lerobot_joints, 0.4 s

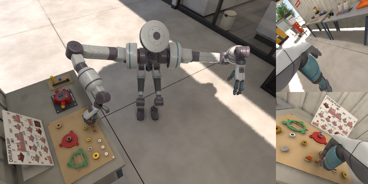R joints 3 118 23 119 64 -83 117, 678 -506 50, 5 -8 -100, 40 -91 9, 0, tips 21 46 152, 25 67 155, 9 54 87. L joints 8 79 71 118 88 -97 17, 508 568 259, 0 0 -100, -100 0 0, 119, tips 21 14 152, 30 -130 154, 6 -130 154. Torso joints 270. Base. Camera 1401 -158 1230, -66 1 -75, 2 100 0
{"right_j1.pos": 3.2, "right_j2.pos": 118.5, "right_j3.pos": 23.1, "right_j4.pos": 118.8, "right_j5.pos": 64.2, "right_j6.pos": -83.0, "right_j7.pos": 117.4, "right_grip.pos": 0, "right_thumb_x.pos": 21.3, "right_thumb_y.pos": 46.4, "right_thumb_z.pos": 152.3, "right_index_x.pos": 24.8, "right_index_y.pos": 67.0, "right_index_z.pos": 154.5, "right_middle_x.pos": 9.0, "right_middle_y.pos": 54.4, "right_middle_z.pos": 87.5, "left_j1.pos": 8.2, "left_j2.pos": 78.6, "left_j3.pos": 71.5, "left_j4.pos": 118.2, "left_j5.pos": 88.5, "left_j6.pos": -97.1, "left_j7.pos": 17.5, "left_grip.pos": 100, "left_thumb_x.pos": 21.4, "left_thumb_y.pos": 13.5, "left_thumb_z.pos": 151.9, "left_index_x.pos": 29.9, "left_index_y.pos": -129.6, "left_index_z.pos": 153.6, "left_middle_x.pos": 5.8, "left_middle_y.pos": -130.1, "left_middle_z.pos": 154.5, "t1.pos": 269.7, "forward.pos": 0.0, "left.pos": 0.0, "turn_left.pos": 0.0}

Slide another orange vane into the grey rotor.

{"right_j1.pos": 15.1, "right_j2.pos": 111.5, "right_j3.pos": 19.4, "right_j4.pos": 120.6, "right_j5.pos": 64.4, "right_j6.pos": -88.1, "right_j7.pos": 108.8, "right_grip.pos": 0, "right_thumb_x.pos": 23.1, "right_thumb_y.pos": 58.7, "right_thumb_z.pos": 148.3, "right_index_x.pos": 26.7, "right_index_y.pos": 54.7, "right_index_z.pos": 150.1, "right_middle_x.pos": 9.0, "right_middle_y.pos": 54.2, "right_middle_z.pos": 81.0, "left_j1.pos": 8.2, "left_j2.pos": 78.7, "left_j3.pos": 71.5, "left_j4.pos": 118.3, "left_j5.pos": 88.5, "left_j6.pos": -97.2, "left_j7.pos": 17.6, "left_grip.pos": 100, "left_thumb_x.pos": 21.4, "left_thumb_y.pos": 13.5, "left_thumb_z.pos": 151.9, "left_index_x.pos": 29.9, "left_index_y.pos": -129.6, "left_index_z.pos": 153.6, "left_middle_x.pos": 5.8, "left_middle_y.pos": -130.1, "left_middle_z.pos": 154.5, "t1.pos": 269.8, "forward.pos": 0.0, "left.pos": 0.0, "turn_left.pos": 0.0}
